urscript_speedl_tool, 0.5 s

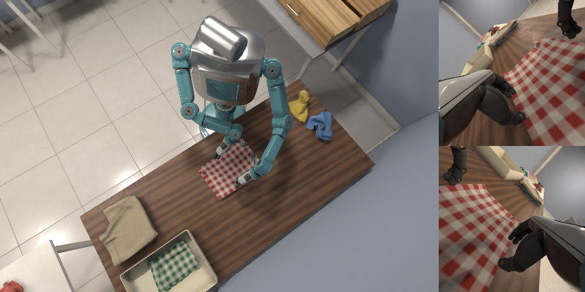R 22 1433 384, -2 100 -1, -78 -2 -63, 46, tips 15 16 124, 21 78 125, 4 77 125. L 143 1434 219, -2 100 -1, 83 2 56, 46, tips 15 -16 124, 21 -77 126, 5 -77 125. Base. Camera 1487, 0 96 29, 100 0 0

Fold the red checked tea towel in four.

speedl(in_tool([0.006, -0.001, 0.041, 0.00, 0.00, 0.00]), a=5) # right
rq_move(132) # right
set_thumb([0.000, 0.000, 0.000]) # right
set_index([0.000, 0.000, 0.000]) # right
set_middle([0.000, 0.000, 0.000]) # right
speedl(in_tool([0.000, 0.001, 0.041, 0.00, 0.00, 0.00]), a=5) # left
rq_move(133) # left
set_thumb([0.000, 0.000, 0.000]) # left
set_index([0.000, 0.000, 0.000]) # left
set_middle([0.000, 0.000, 0.000]) # left
set_base([0.000, 0.000, 0.000])
